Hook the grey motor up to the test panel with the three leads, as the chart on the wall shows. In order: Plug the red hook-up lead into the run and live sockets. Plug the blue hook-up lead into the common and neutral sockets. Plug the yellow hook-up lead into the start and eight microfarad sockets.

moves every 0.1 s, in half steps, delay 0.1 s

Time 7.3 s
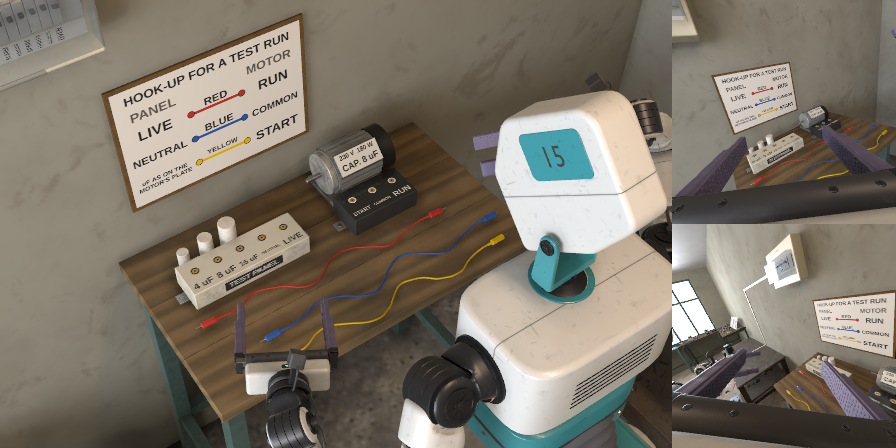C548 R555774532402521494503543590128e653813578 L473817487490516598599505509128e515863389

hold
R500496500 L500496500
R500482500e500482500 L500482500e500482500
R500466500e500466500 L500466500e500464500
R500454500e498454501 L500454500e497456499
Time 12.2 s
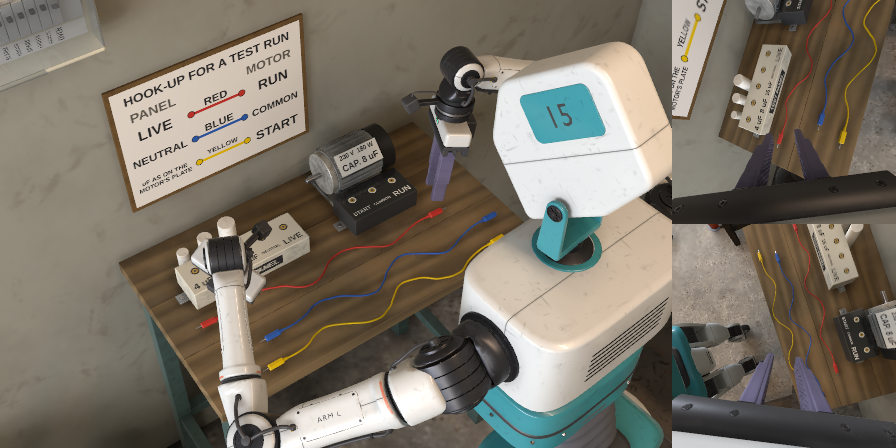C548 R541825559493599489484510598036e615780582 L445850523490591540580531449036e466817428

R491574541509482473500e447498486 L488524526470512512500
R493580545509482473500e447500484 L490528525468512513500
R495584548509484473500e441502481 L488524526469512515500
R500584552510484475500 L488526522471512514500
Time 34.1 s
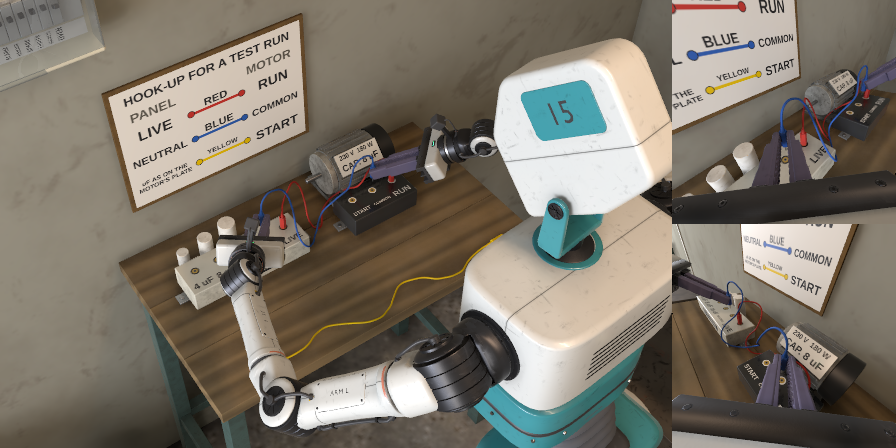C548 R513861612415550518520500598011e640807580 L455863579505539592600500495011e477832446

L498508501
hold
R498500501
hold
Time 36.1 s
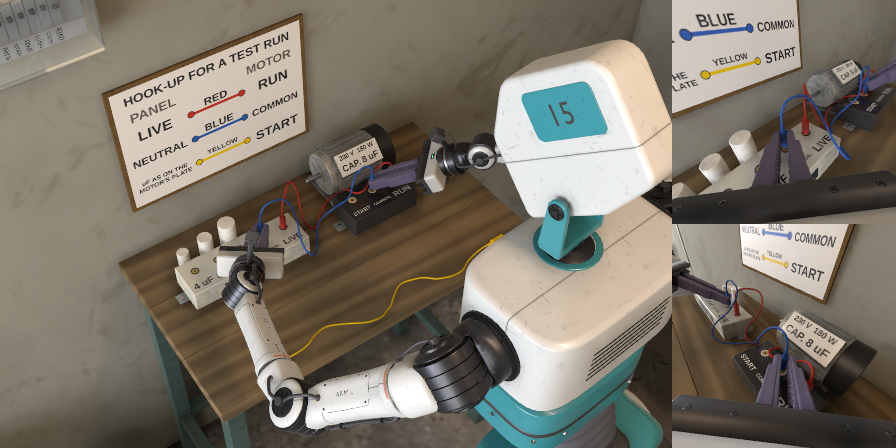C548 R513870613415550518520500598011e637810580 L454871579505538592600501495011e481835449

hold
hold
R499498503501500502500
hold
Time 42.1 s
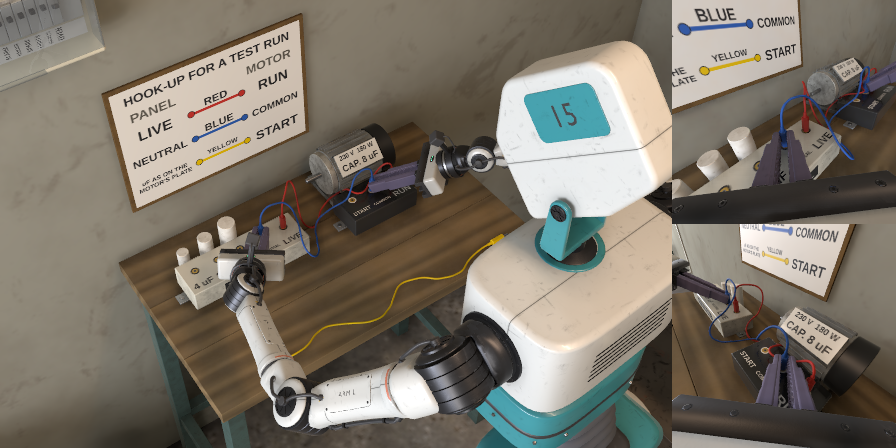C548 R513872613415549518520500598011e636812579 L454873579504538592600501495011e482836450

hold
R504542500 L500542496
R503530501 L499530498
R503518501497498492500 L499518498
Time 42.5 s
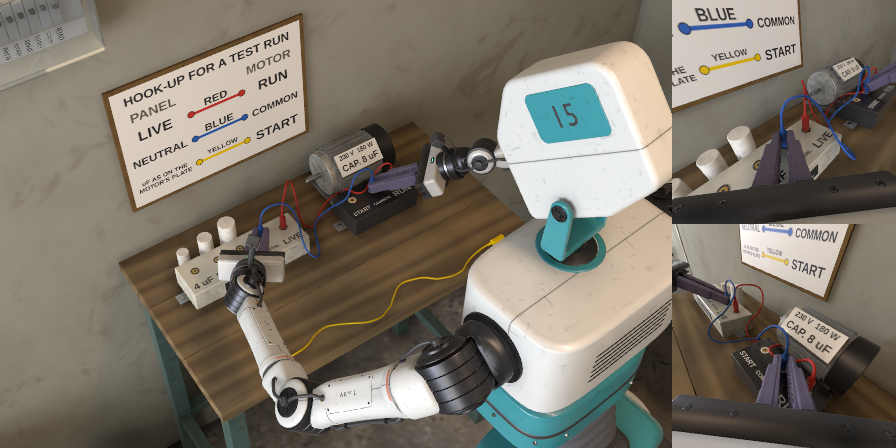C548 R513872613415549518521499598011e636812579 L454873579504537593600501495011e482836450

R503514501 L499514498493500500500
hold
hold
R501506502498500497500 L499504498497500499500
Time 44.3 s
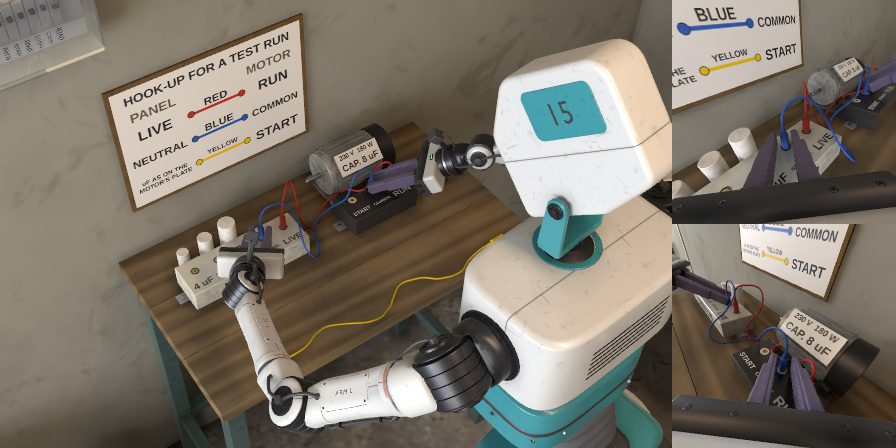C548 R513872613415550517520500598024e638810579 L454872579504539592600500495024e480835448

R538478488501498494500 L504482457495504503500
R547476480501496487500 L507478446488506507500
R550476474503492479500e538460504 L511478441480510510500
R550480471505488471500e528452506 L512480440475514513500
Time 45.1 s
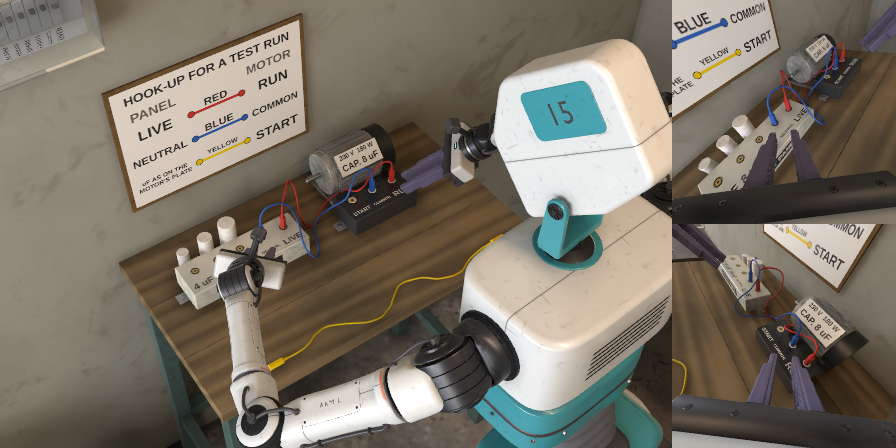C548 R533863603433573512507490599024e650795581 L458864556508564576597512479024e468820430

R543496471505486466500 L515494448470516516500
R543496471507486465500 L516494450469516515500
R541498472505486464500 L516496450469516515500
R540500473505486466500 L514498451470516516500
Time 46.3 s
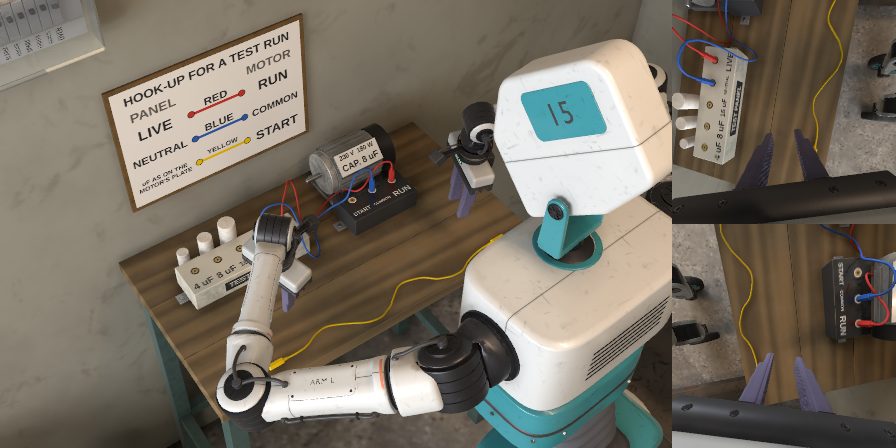C548 R561864586499599514466487593036e633783584 L467863523493598517575516436036e463807439

R535512480506488468500 L511512460469514515500
R532514483506488468500 L508514464470514516500
R529516486505488471500 L506514468474514514500
R526516489505490473500 L504516472477512512500e503492527
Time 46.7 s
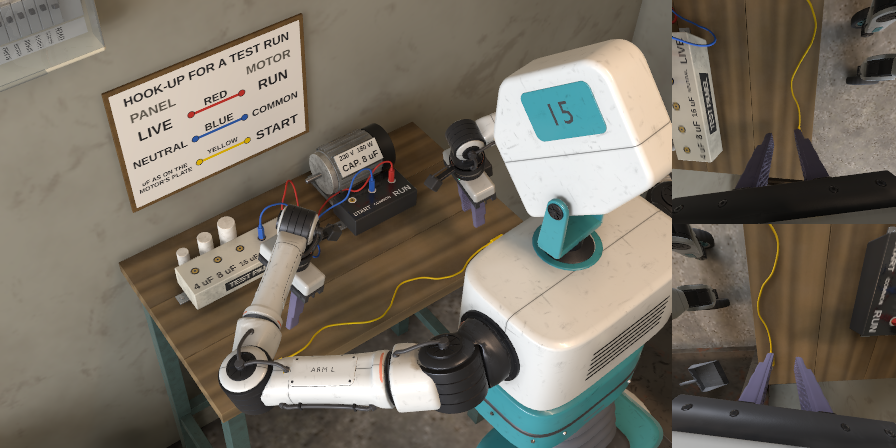C548 R568867582522596519455493589036e623783584 L469866515482598496566509425036e464806445

R524516492504492476500 L502516477479510511500e501482528
R518518496504492481500 L500516481481508512500e502482525
R515518498504492483500 L500516486485508510500e502486522
R513516499501494487500 L498516489487506506500e503492520
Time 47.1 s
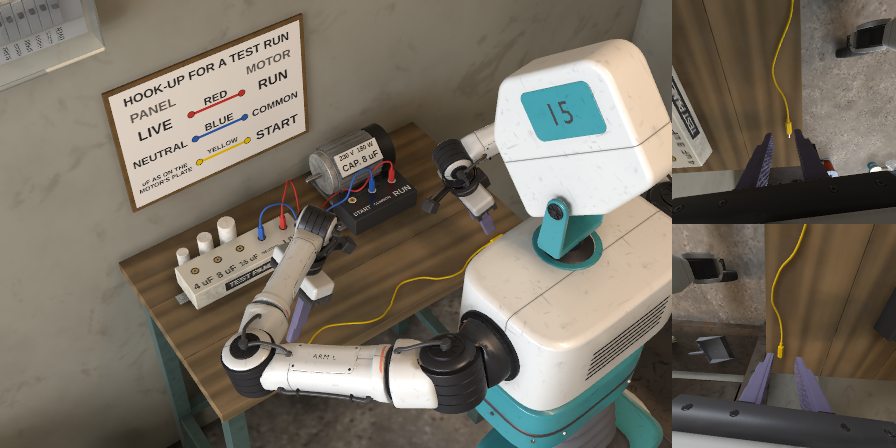C548 R573871580536590524448498585036e616785582 L469870510472595483559503420036e464803451

R511514503502496492500 L496516490492504503500e502498511
R509514504501498494500 L496516493497502502500
R506510501 L498510497
hold
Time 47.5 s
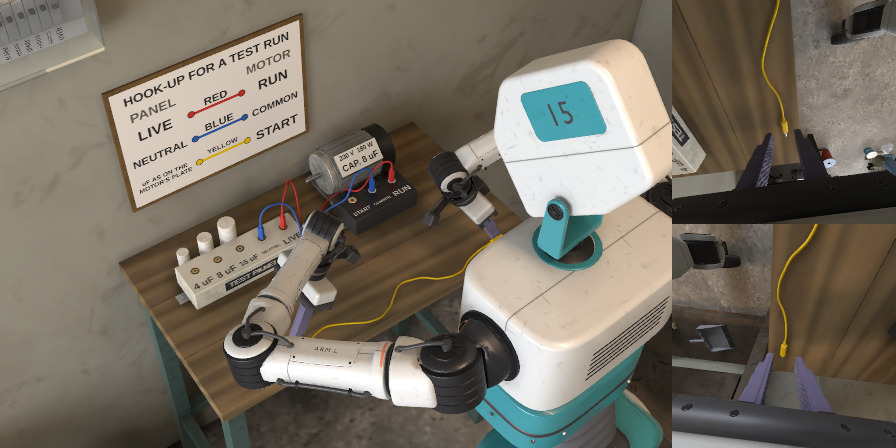C548 R575874581541587526446500584036e615787582 L469873508469593479557500418036e464803452

L500500500500500500500
hold
R501502502500500500492 L499502498500500500492
R510516505 L491518494
R519532512 L485534488
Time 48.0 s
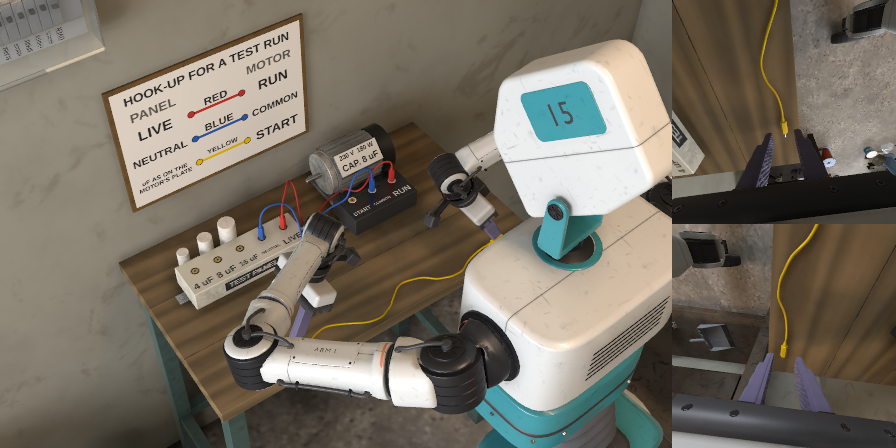C548 R576875581541587526446500584036e615787582 L468875508469593479557500418028e464803451

R523540514 L484544486500498500500
R521542515 L484548486
R516540511 L486544490500498500500
R511534507 L491536494
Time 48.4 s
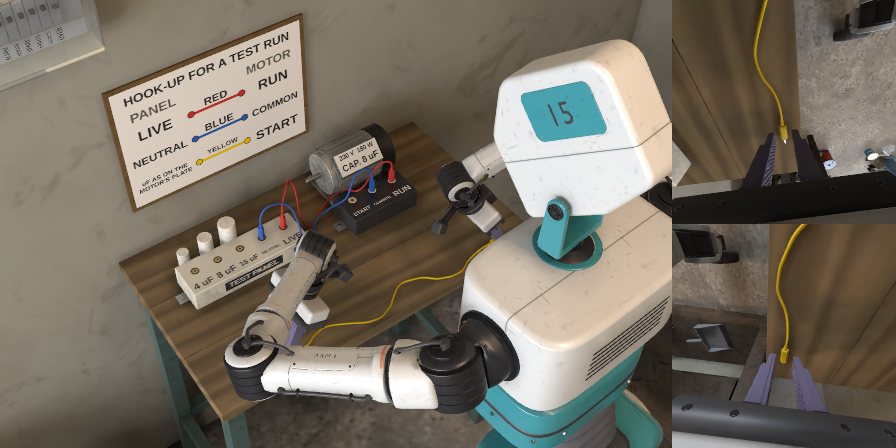C548 R580884584541587526446500584028e618791583 L465885505470593478558500419028e465807449

R507524503 L496524498
R501516502501500502500 L500516500
hold
L500504500
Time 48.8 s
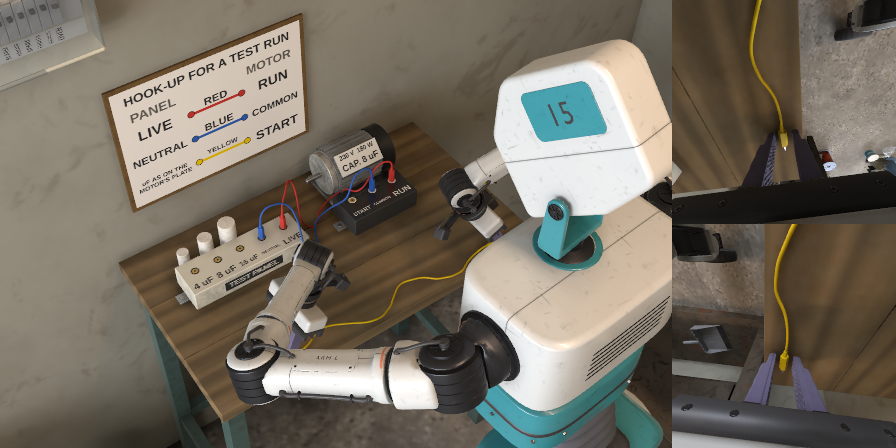C548 R581888585540587527446500584028e618793582 L464888504470593478558500419028e465808449

hold
R500504500498500501472 L500504500500500500472
hold
R500504500500500500500
hold
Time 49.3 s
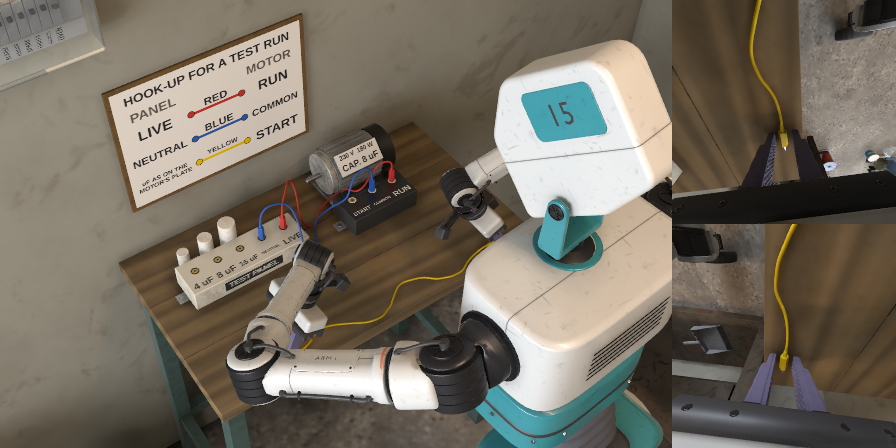C548 R581888585540588526446500584023e618793582 L464888504470593478558500419028e465808449

hold
hold
hold
hold
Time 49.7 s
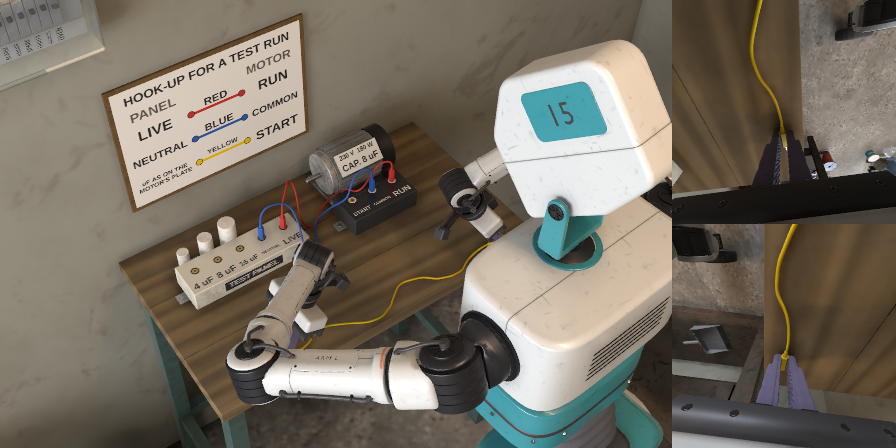C548 R581888585541588526446500584011e618793582 L464888505470593478558500419011e465808449

R499490498 L500490500
R496474500 L499474503501500497500
R488458503498504508500 L495460510507496496500
R480450506496506517500 L491454515514492492500
R469448507496510524500 L487452525521490489500
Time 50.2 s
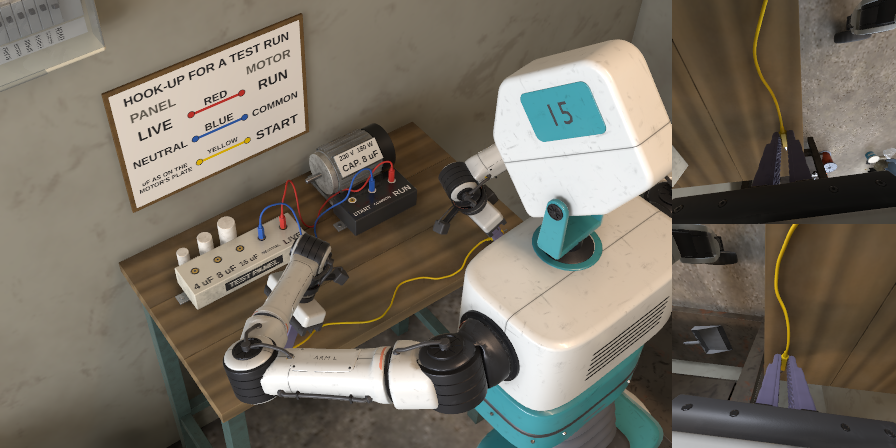C548 R579881585537590525447498585011e622789583 L463882506472594481560502420011e463805446

R459452507495512529500e536468505 L482456532526488486500
R453460508494512532500 L480462536528486485500
R451464509494512532500 L478466540528486485500
R450470510494512532500 L477470543528486485500
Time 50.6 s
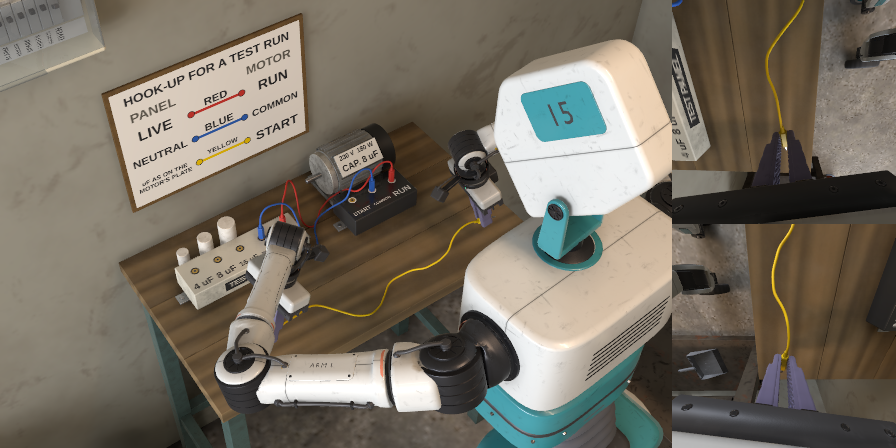C548 R570871587518597519456491589011e630784584 L459873513484599498568510427011e461801439

R447474510494512532500 L477472543528486485500
R447478510494512532500 L478476544528486485500
R446482508494514532500 L477478545528486485500
R446484508494514532500 L475482546528486485500
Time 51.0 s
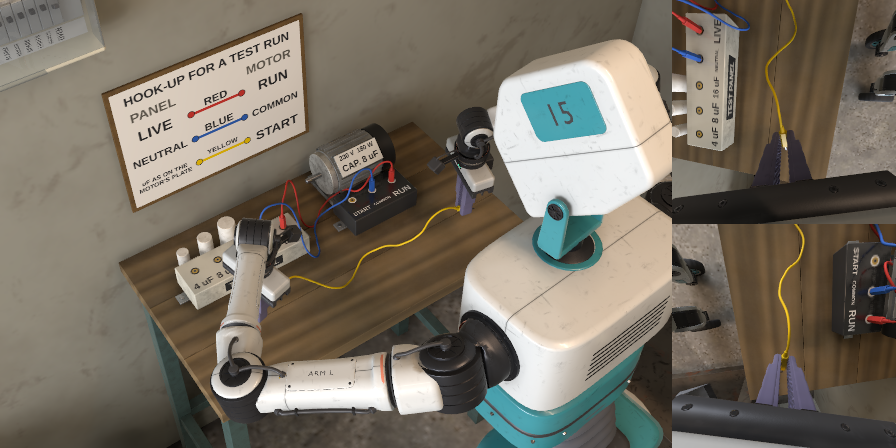C548 R559865589495599514468486594011e636784584 L454867523495598518577515438011e461801435

R446486508495512534500 L475484546531486485500
R444486509495512534500 L475484546531486485500
R443488507493512535500 L475484544529486486500
R446492508493512535500 L477486545528486485500
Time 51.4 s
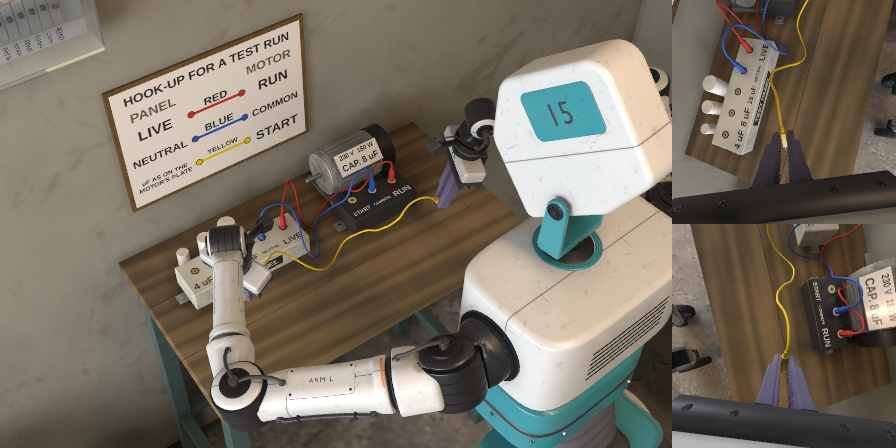C548 R546862591472595511481484597011e640787584 L449863533503592540585518451011e462803433

R446492508495512534500 L477488545528486485500
R444494509494512532500 L475490546529486486500
R444496509494512532500 L475492546529486486500
R444498509495514534500 L477492545530486484500
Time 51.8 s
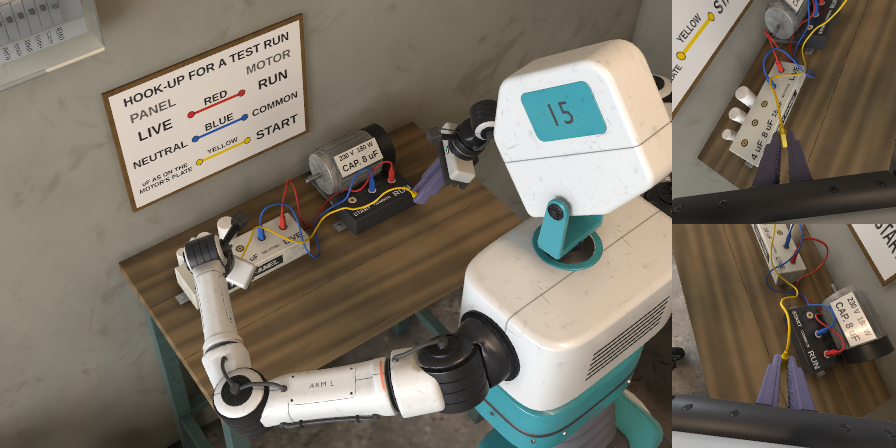C548 R534861592450586510494486599011e642792583 L443860544508580559592517464011e463807433

R445498511495514534500 L478492544530486484500
R445500511495512534500 L477496543529486486500
R445500511495512534500e495528496 L478500540528484487500
R447502514494512532500 L481502538526486486500
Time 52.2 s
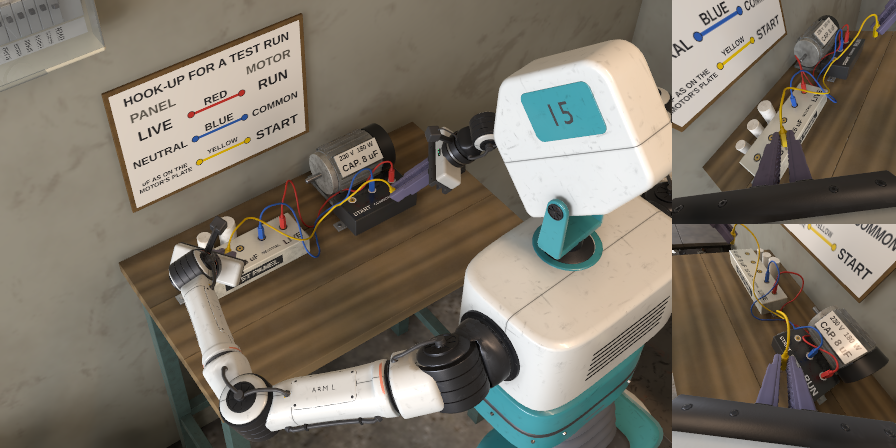C548 R521861595431572513508490599011e641798582 L438859553510564576597512477011e465814435

R450504515495510529500 L482502535525488487500
R456504516497510525500 L483506529523488488500
R460504516496510524500 L487508525520488490500
R464506518497508521500 L490508518518490491500
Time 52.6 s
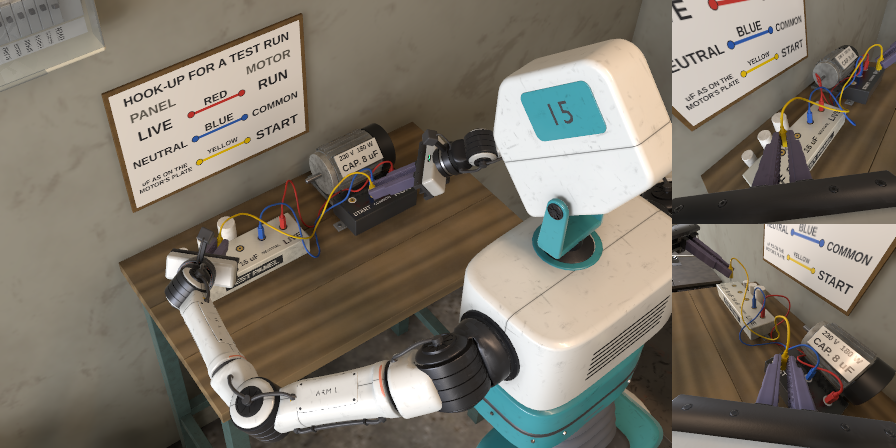C548 R511861598419556516517497598011e638807580 L434860560508549587599505488011e469821438

R468506520498506515500 L492508514516492492500
R474504523499504510500 L493512511513494494500
R476504522 L496512509508496495500
R483504518 L499512506
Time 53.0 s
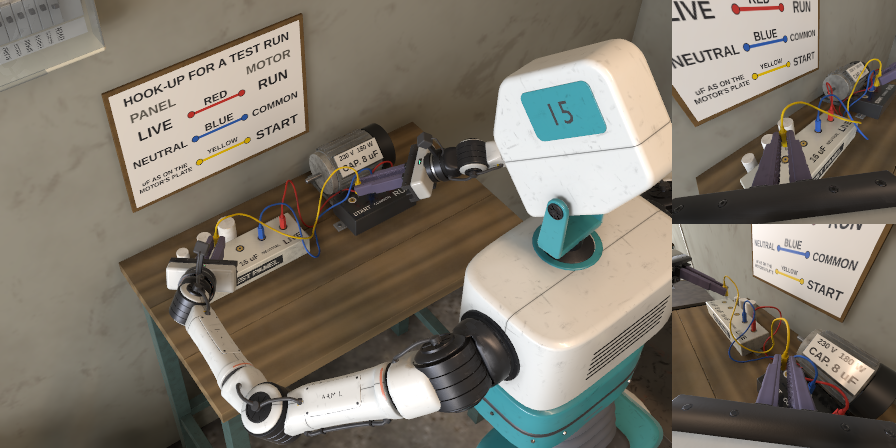C548 R504863603414548518521500598011e633811579 L433862564505538592600501494011e472826441

R488502515 L499514503
L501508502
L500504500
hold
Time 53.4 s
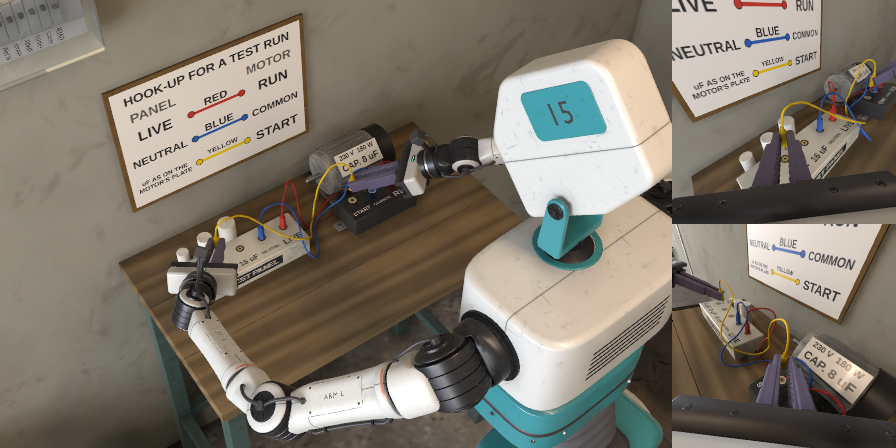C548 R502863605414548518521500598011e631810580 L433864564505537593600500495011e473827442

hold
R500512504 L496508500
R500522507 L491516501
R500524504 L494518501
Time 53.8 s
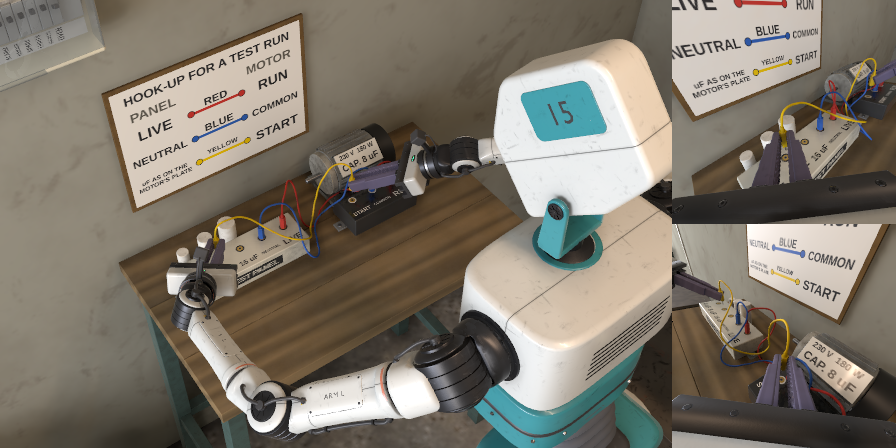C548 R502865605414548518521500598011e630811580 L432866564505538592600500494011e473827443

R500520500 L498516501
R500516500 L500514500
R500512500 L500512500
R500510500 L500510500
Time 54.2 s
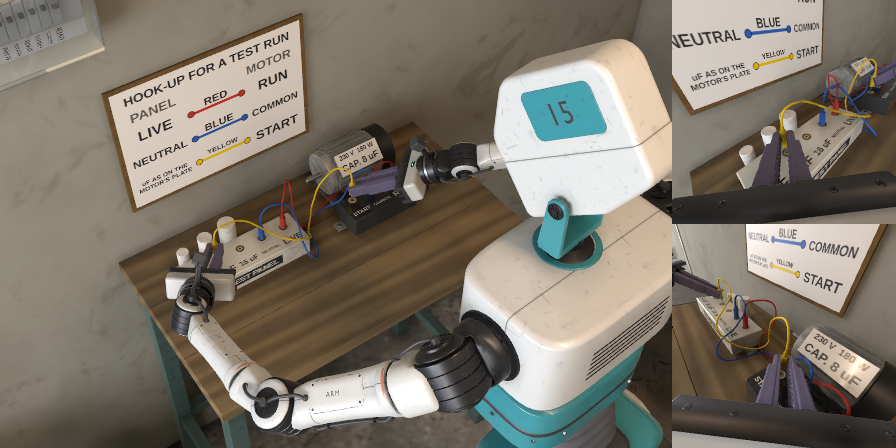C548 R502869606414548518521500598011e629812579 L431869564505538593600500495011e474828445

R502510499499500498500e496498500 L502510499
R502514499e494496501 L502514499
R501516502 L500516500498500501500
hold
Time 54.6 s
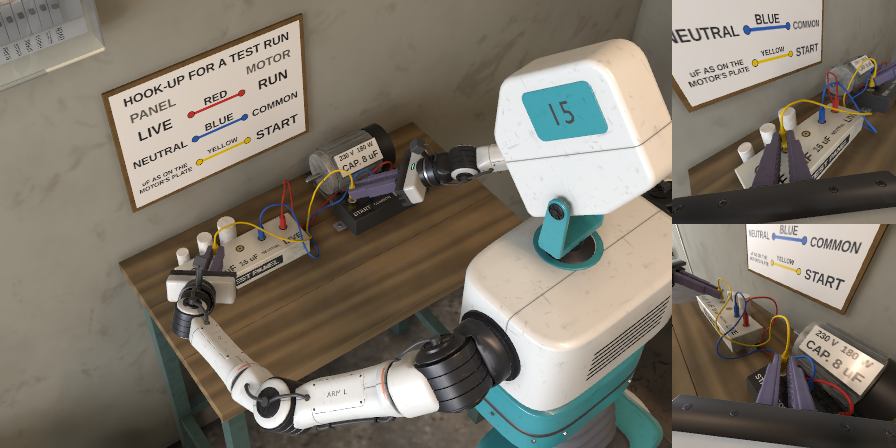C548 R502870605414548518521500598011e629812579 L431870564505537593600500495011e475829445

hold
R501520502500500496500 L500520500
R503528501 L499528498497500499500
R503530501500502496500 L499530498496500500500
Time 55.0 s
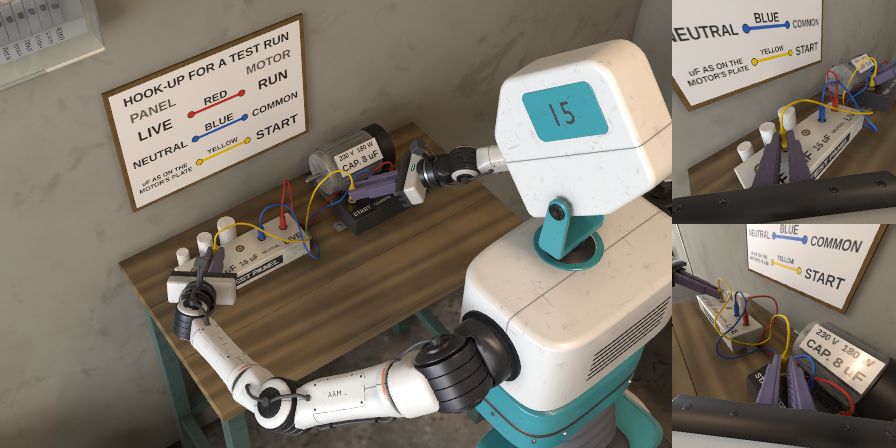C548 R502871605414548518520500598011e628812579 L431872564505537593600500495011e475830446

R503536501499502494500 L499536498493500500500
R503538501497500492500 L499538498
R504540500 L499536498
R504532500 L498532497
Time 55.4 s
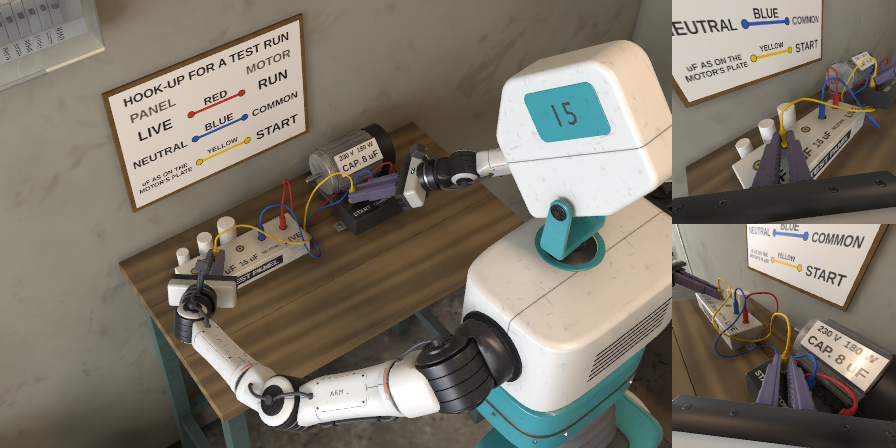C548 R502873605414547518521500598011e628814578 L431873564505537593600500494011e476830447

R504530500 L498530497
R503522501 L499522498
R503514501 L499514498
R503512501499502494500 L499512498496500500500
